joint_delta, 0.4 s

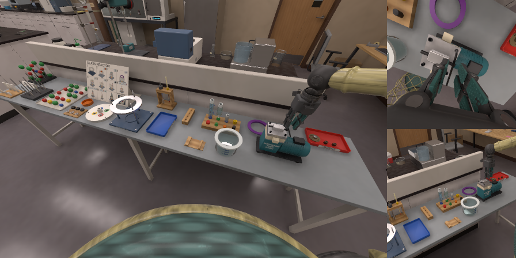R joints 153 64 19 113 -72 -72 -136, 625 -476 222, 0 0 -100, -23 -97 0, 24. Torso joints 623. Base. Head 0 46. Camera 131 0 692, 70 0 -72, 0 -100 0

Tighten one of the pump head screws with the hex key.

R491498498502492509490500 B500500500
